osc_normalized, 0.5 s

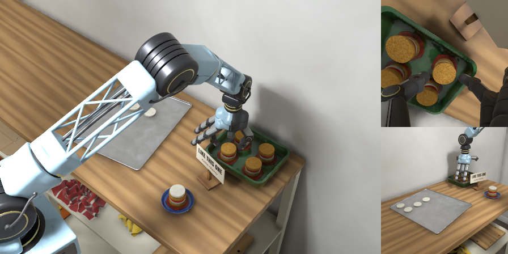R 841 25 939, 0 1 -100, -63 77 1, 62, tips 0 -44 176, 30 122 159, 0 41 178, -30 122 160. Base. Camera -40 -786 2195, 46 54 -70, 76 -64 1

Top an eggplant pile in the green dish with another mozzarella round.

[-0.123, 0.583, 0.144, -0.003, 0.000, 0.061, 0.42, 0.000, 0.027, -0.002, 0.000, 0.000, -0.005, 0.000, -0.036, -0.004, 0.000, 0.005, 0.002, 0.000, 0.000, 0.000]
